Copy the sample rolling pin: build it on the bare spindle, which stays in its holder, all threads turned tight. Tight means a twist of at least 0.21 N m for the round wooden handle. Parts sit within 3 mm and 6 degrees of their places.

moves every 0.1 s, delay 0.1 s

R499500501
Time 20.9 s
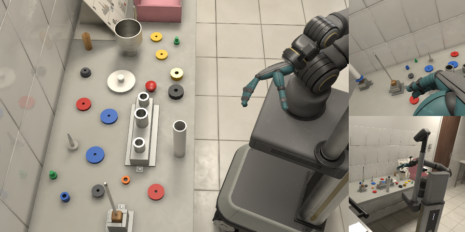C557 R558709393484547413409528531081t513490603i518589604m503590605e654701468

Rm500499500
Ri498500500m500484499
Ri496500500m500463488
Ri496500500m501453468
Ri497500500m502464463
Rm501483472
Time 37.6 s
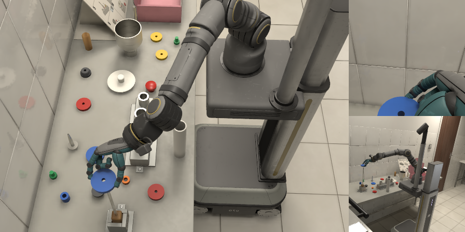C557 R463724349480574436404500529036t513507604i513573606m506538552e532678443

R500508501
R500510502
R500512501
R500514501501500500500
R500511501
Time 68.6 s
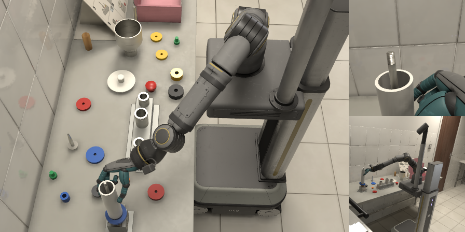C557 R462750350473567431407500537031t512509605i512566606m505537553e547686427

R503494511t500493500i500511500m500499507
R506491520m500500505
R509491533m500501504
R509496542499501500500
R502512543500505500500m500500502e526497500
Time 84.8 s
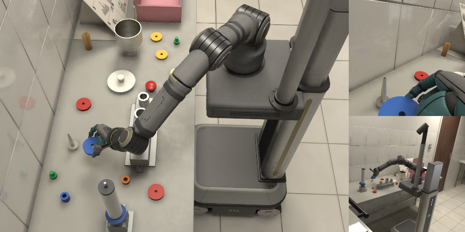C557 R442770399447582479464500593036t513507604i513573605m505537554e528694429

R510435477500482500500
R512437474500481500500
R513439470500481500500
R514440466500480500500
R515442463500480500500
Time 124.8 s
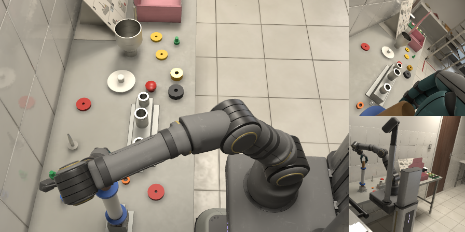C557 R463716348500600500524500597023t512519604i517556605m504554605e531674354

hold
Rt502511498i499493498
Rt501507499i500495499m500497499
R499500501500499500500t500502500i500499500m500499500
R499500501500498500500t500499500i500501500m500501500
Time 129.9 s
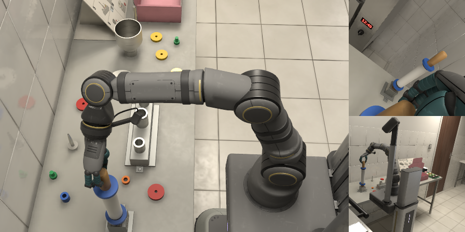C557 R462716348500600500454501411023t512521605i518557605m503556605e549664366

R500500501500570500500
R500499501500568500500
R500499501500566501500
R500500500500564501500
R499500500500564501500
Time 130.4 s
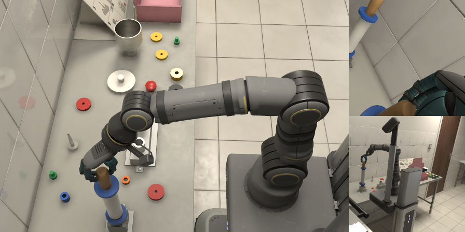C557 R463716349501600500401501485023t512521605i518557605m503556605e565661362

R499500500501566501500
R498500501501568500500
R498500501502570500500
R498500502502571500500
R498500502502572500500
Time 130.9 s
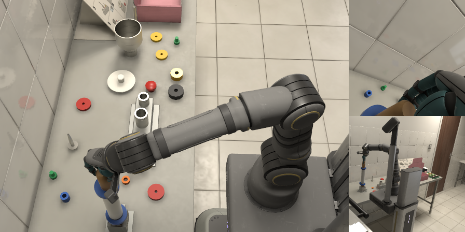C557 R463716348501600499428502570023t512521605i518557605m503556605e556662360

R499500501502572500500
R500500501501572500500
R500500500501569499500
R501500500501552499500
hold
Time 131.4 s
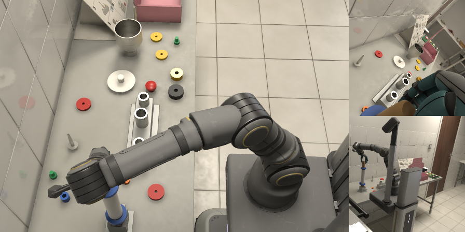C557 R463716348500600499520501598023t512521605i518557605m503556605e533673354

R501500501501512499500
hold
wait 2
Rt502509498i499493498m500497499
R500500501500499500500t500501500i500499500m500499500
R500500501500497500500t500499500i500501500m500501500
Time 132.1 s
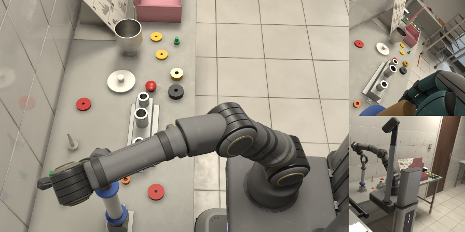C557 R463716348500600500525500597024t512521605i518557605m503556605e531675354

R500500501500491500500t500499500i500502500m500502500
R500500501500474500500t500499500i500502500m500503500
R500500501500455500500t500498500i500503500m500503500
R500499501500440501500t500493500i500507500m500508500
R500499501500433501500t500494500i500505500
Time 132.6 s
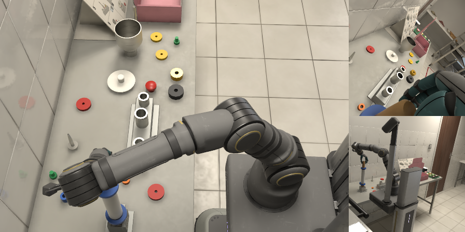C557 R463716348500600500495500600030t512518605i518561606m503559605e540668356

R500499501500431501500m501505500
R500499501500430500500t501499500
R500499501500430500500
R499499501500430500500
R499498501500432501500
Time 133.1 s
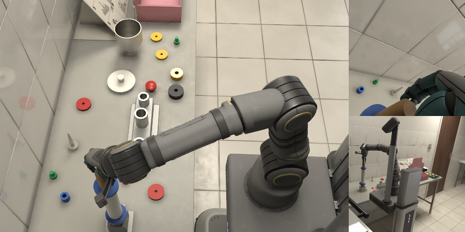C557 R463716348501600500415501553040t513513605i518565606m504565605e562661361

R498498501499434502500
R497498502499436502500
R497498502499437502500
R497498501500436502500
R497498500499433501500
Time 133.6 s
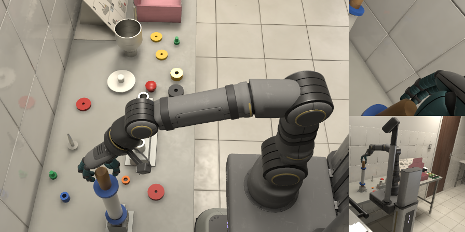C557 R463716349501600500406502466040t513513605i518565606m504565605e563661363

R498499499499431501500
R498499499499429501500
R499500500499429501500
R500500500499429501500
R500500500499430500500
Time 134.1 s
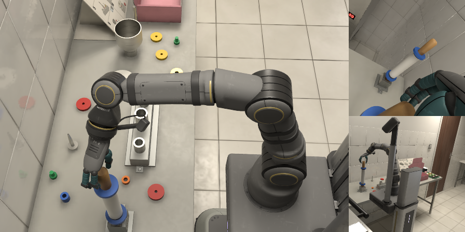C557 R463716348500600501473501404040t513513605i518565606m504565605e542667367

R501500500499430500500
R501500501499444499500
R501500501500465499500
R501500502500484500500
R501500501500495500500
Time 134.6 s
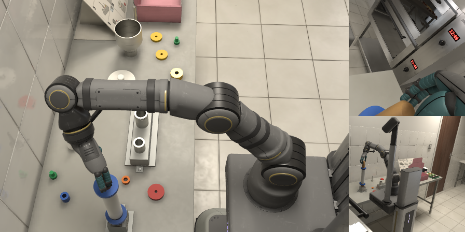C557 R463716348500600500548500412040t513513605i518565606m504565605e524679368

hold
hold
Rt500505500i499496500m500497500
Rt500506500i499494500m500495500
Rt500507500i500494500m500495500
Rt500506500i500494500m500495500
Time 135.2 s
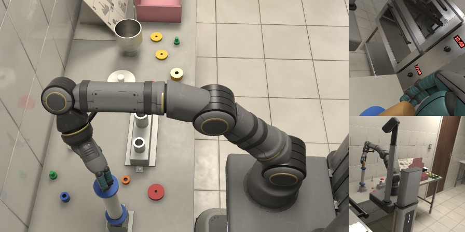C557 R463716348500600500550500413032t513517605i517561606m504562605e524680368

Rt500506500i500494500m500495500
Rt500501500i500498500m500495500
Rt500500499m500495500
Rt500504499i500497499m500499500
Rt500511497i500493498m500499499
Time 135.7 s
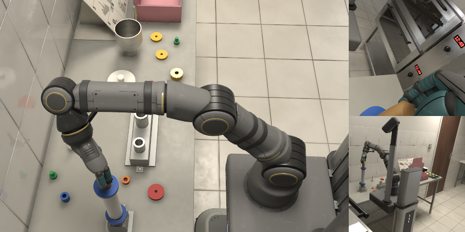C557 R463716348500600500550500413025t513520605i518557606m504556605e524680368

Rt501517496i500490497m500498498
R500499501500505500500t502519495i499488497m500496498
R500499500500524500500m500495498
R499499501500545500500
R500499501500561500500
R500499502500568500500
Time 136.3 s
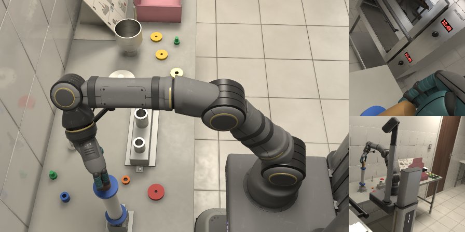C557 R463716348500600500505500400023t512521605i518557606m503556605e533672369

R500499502500570500500
R500499502500571500500
R500499501500571500500
R500499502500571501500
R500499501500568501500
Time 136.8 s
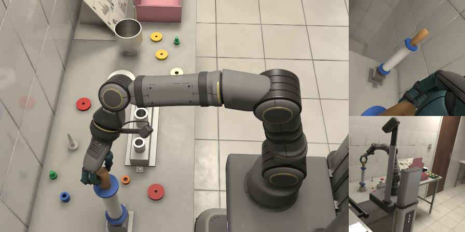C557 R463716348501600501426501433023t512521605i518557606m503556605e557662364

R499499501500566501500
R499500500500564501500
R499500500500563501500
R499500500501563501500
R499500501501566500500
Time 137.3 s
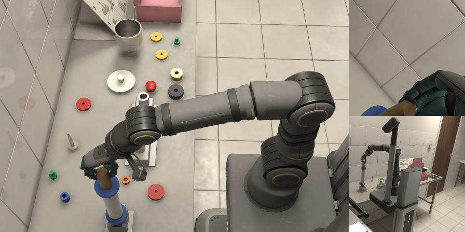C557 R463716348501600499401501515023t512521605i518557606m503556605e566661362

R498499501501569500500
R498499502501571501500
R498499501501572501500
R499500501501572500500
R499500501501572499500
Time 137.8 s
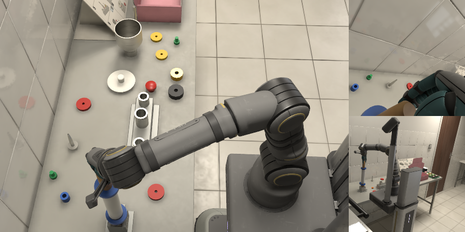C557 R463716348500600499455501590023t512521605i518557606m503556605e549665359

R500500501501572499500
R501500500501558499500
R501500500501536499500
R501500501501516500500
R501499501
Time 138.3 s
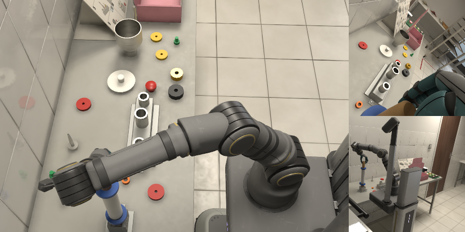C557 R463716348500600500524500597023t512521605i518557606m503556605e531674353

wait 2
Rt502512497i500491498m500497499
R500500501500499500500t501504500i500497500m500499500
R500500501500497500500t500499500i500501500m500501500
R500500501500491500500t500499500i500501500m500501500
R500500501499474499500t500498500i500502500m500502500e520485510
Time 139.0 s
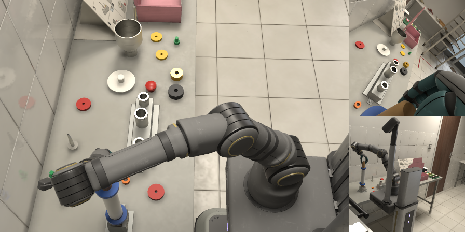C557 R463716348500600501522500597027t512519605i518558606m503557605e532674353

R500499501499455500500t500498500i500502500m500503500
R500499501499440500500t500494499i499507499m500506500
R500499501500433501500i500507499m500506500
R500499501500431500500m500505500
R500499500500430500500t500499500i500502500
